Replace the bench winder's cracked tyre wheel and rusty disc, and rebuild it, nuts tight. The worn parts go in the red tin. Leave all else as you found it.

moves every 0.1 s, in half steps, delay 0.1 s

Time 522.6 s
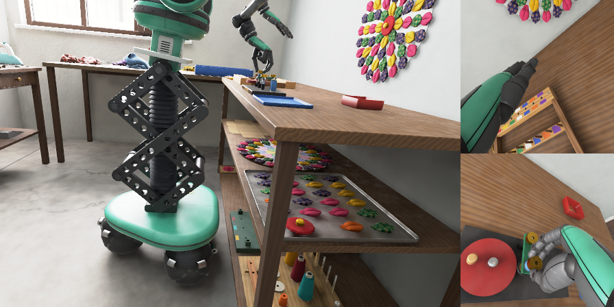C518 R534505566500600500596500471015t510532623i526560625m506565625r490543556l478542551e531431495 L553465643500600500400500493030t556396574i527357597m505347602r482355597l461379588e447399653

R503500501501518502500t518538480
R503500501501530502500
R503500501500522500500
hold
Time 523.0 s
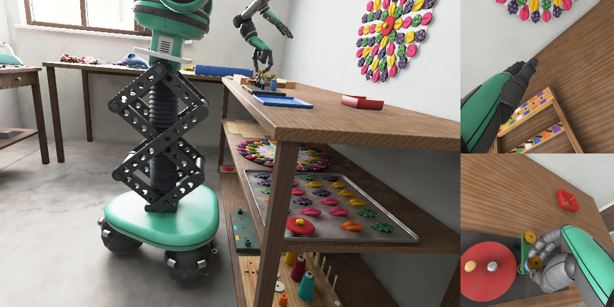C518 R534505566500600500591500459015t510532623i526560625m505564625r490543556l478542551e531432497 L553465643500600500400500493030t556396574i527357597m505347602r482355597l461379588e447399653

Rt519538480i494481491
hold
Rt516530487i496485494m501484493
R499500498500504500500t506511497i500494498m501494498
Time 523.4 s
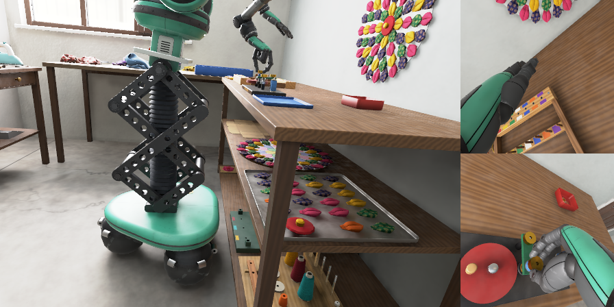C518 R534505566500600500591500459017t510531623i523561625m504565625r490543556l478542551e531433497 L553465643500600500400500493030t556396574i527357597m505347602r482355597l461379588e447399653

Rt500501500i502500500m501500500
Rt500499500i501501500m499501500
Rt500499500i501502500m499501500
Rt501499500i500503500m499502500
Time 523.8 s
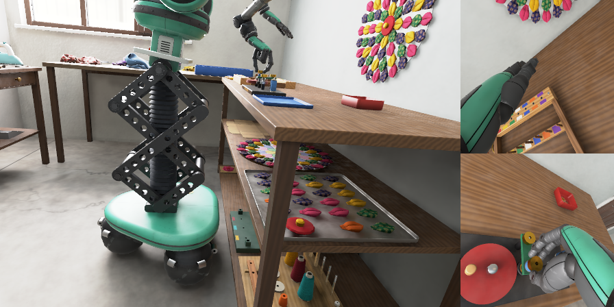C518 R534505566500600500591500458020t509529623i526561625m504567625r490543556l478542551e531433498 L553465643500600500400500493030t556396574i527357597m505347602r482355597l461379588e447399653

Rt501499500
Rt501499500i500502500
Rt501499499m501500500
Rm501498500
Rm500497500
R499500498500494500500t501496501i500503500m500501500r500499502l500499501
R498500496500470500500t503497501i499504500m501502499r500496504l501497503
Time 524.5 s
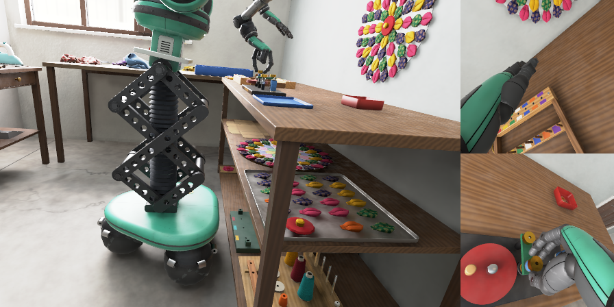C518 R534505566500600500591500458024t510527623i526565625m504567625r490543556l478542551e531433498 L553465643500600500400500493030t556396574i527357597m505347602r482355597l461379588e447399653

R498498496500444500500t504497502i498504501m502503500r500499505l501498505
R498498496500432500500t503499501m501501500r500499503e504474444
R499498498502434499500t502502501i499498501m501498501r500500507l500500506
R500498500502460499500t501506500i499494500m500495500
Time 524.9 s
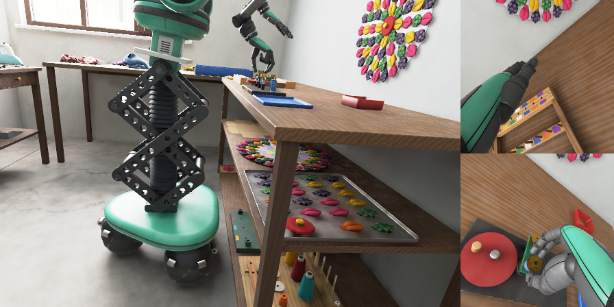C518 R534506565500600500600500498030t514524624i524569626m506569625r490541561l479539556e531430490 L553465643500600500400500493030t556396574i527357597m505347602r482355597l461379588e447399653

R500498500500486500500t501506500i499493500
Rt501506500i500494500m500494500
Rt501509497i499495498m500495498
Rt503530488i498485494m499486493r500500497l501500498
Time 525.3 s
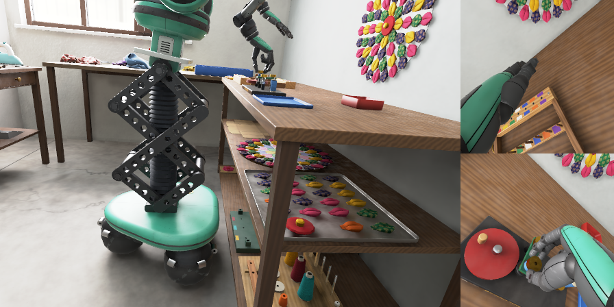C518 R534505565500600500600500510021t515528625i524563626m506565626r490541566l478539560e531428485 L553465643500600500400500493030t556396574i527357597m505347602r482355597l461379588e447399653

R499500498500504500500t506546475i496476489m499477488
R500498500500516500500t507547472i496475488m499476487l501500497
R500498500500528500500t507548471i496474488m498475487r500500497l501500497
R501498502500532500500t507546472i496476489
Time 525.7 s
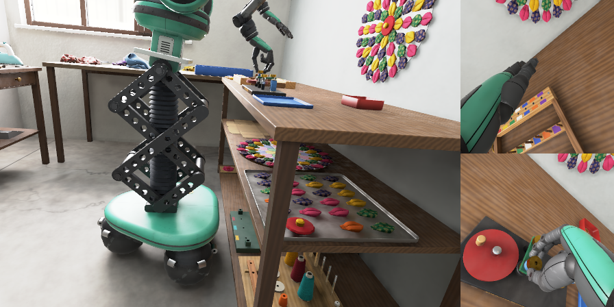C518 R534506566500600500600500502017t514531624i524561625m507565625r490540563l479539557e531429486 L553465643500600500400500493030t556396574i527357597m505347602r482355597l461379588e447399653

R500498500500534500500t508543476i496479491m498476488r500500497l500500498e497502529
R500498500500534500500t509539480i498482492m498480490r500500497l500500498
R501500497500532500500t511534484i499484494m498481491l500500498
R501498497500522500500t512530487i498488495m499483492r499501497l500501498
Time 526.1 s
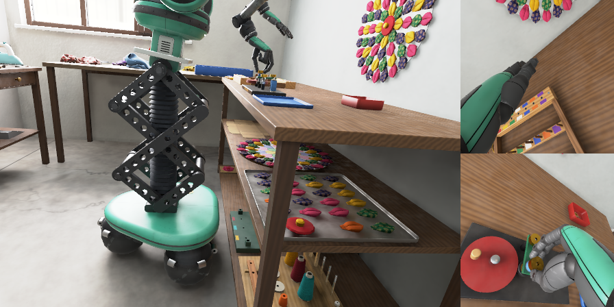C518 R534505566500600500597500478016t508532623i523560624m507566625r491540560l479539554e531430493 L553465643500600500400500493030t556396574i527357597m505347602r482355597l461379588e447399653

Rt513527489i498490496m498484493l500501498
Rt513525491i497492497
Rt514525491m498483493r500501498l500501499
R499498498500504500500t514527490i498491497m499482493l500501499
R501500497500516500500t514529488i498489496m499482492r500501499
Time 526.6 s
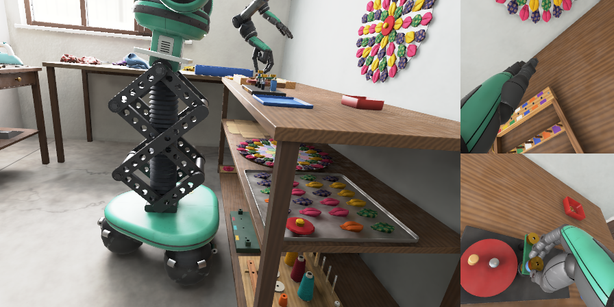C518 R534505566500600500596500472017t509531623i524560625m506567625r490541557l479540552e531431495 L553465643500600500400500493030t556396574i527357597m505347602r482355597l461379588e447399653

R501500497500528500500t514532486i498487495m499480491r500502499l500501499
R501498497500522500500t514534484i497487495m498479490
Rt515535484
R501498497t515534484
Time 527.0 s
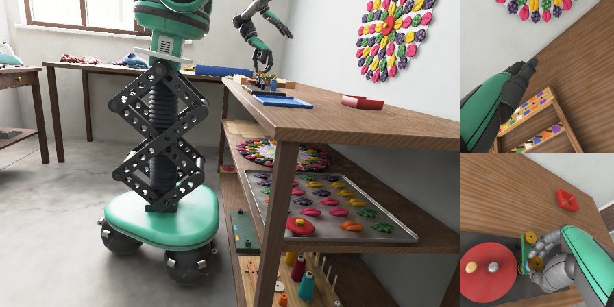C518 R534505566500600500591500460016t510531623i525559624m506566625r490543556l478542551e531433497 L553465643500600500400500493030t556396574i527357597m505347602r482355597l461379588e447399653

hold
Rt513527490i497490496m500484494
Rt505509498i499496499m500494498
Rt500499500i500501500m500501500
Rt500499500m500501500
Rt501499500i500502500m500502500
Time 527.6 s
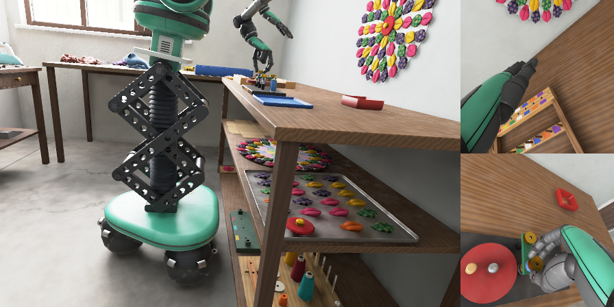C518 R534505566500600500591500459019t509529624i525560625m505567625r490543556l478542551e531433497 L553465643500600500400500493030t556396574i527357597m505347602r482355597l461379588e447399653

Rt501499500i500502500m500502500
hold
Rm500499500
Rm500497500
Rt501500499i499500499
hold
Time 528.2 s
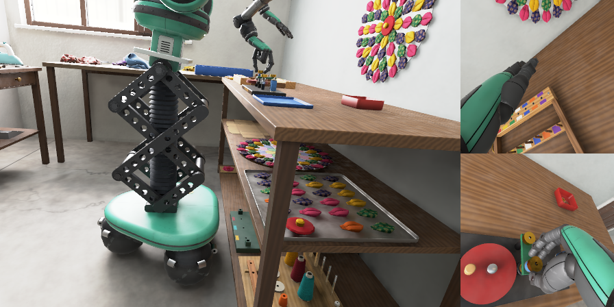C518 R534505566500600500591500458023t509528624i526563625m505568625r490543556l478542551e531433497 L553465643500600500400500493030t556396574i527357597m505347602r482355597l461379588e447399653

R500500500500494500500t502497500i499503500m500502500
R499500498500464500500t504496501i499506501m501502500r500499502l500499501
R498498496500432500500t504497501i499506501m501503500r500498506l501498505e505472446
R497498497500416500500r500498504l500498504
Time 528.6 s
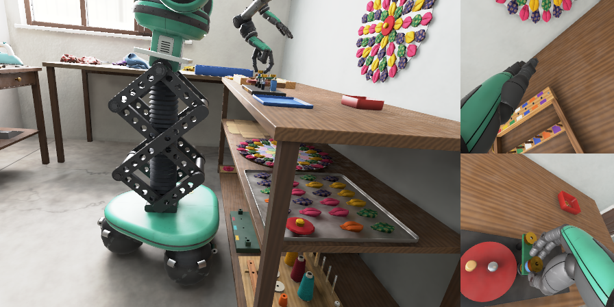C518 R535506566500600500595500469027t511525623i525566625m505568625r490543556l478542551e531432495 L553465643500600500400500493030t556396574i527357597m505347602r482355597l461379588e447399653

R497498497500414500500i500501500r500498507l501499506e501478426
R499498498502414499500t501500501
R500498500502418499500t501502501i500498500m500497500r500499505l501499504e492486427
R500498500502448499500t501505500i500496500m500495500
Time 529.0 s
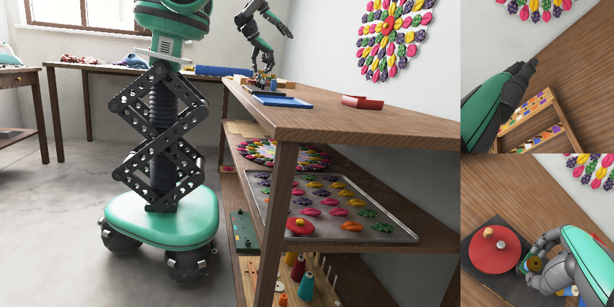C518 R534506565500600500595500532031t514524624i524569625m506570625r490540564l479539557e531427479 L553465643500600500400500493030t556396574i527357597m505347602r482355597l461379588e447400653

Rt501506500i500496500m500495500
Rt500506500i500495500m500495500
Rt500499500i500495500m500499500
Rt500502499i499500500m500499499
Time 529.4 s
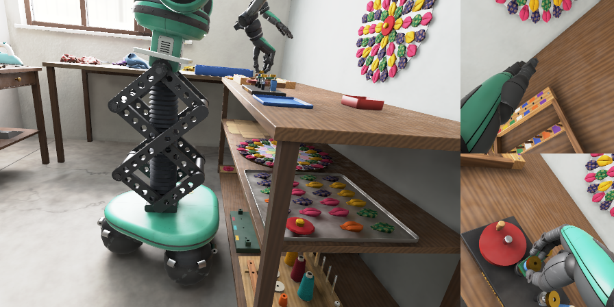C518 R534505565500600500585500553023t515528625i524565625m506565626r490540566l479539559e530426473 L553465643500600500400500493030t556396574i527357597m505347602r482355597l461379588e447399653

Rt503522492i498492497m500490495r500501499l500501499
Rt505540482i497483493m499481491r500500497l500500498
R498498501500502500500t505539482i498482493m499481491l501500497
R499498503500514500500t505538482r500500497l501500497
R502498504500528500500t507542478i496480492m500479490r500500497
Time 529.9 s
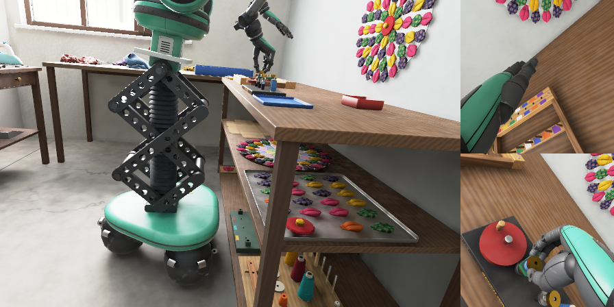C518 R534506565500600500585500552017t514531624i524563625m505564625r490540564l479539557e530426473 L553465643500600500400500493030t556396574i527357597m505347602r482355597l461379588e447399653

R502498504500534500500t509544475i496480491m501477488r500500497l500500498
R501498502500534500500t511545474i496480491r500500497l500500498
R503498501500536500500t512542477i497482492m505480490r500500497l500501498e502500534
R503498503500534500500t512538481i496484494m506481491l500501498
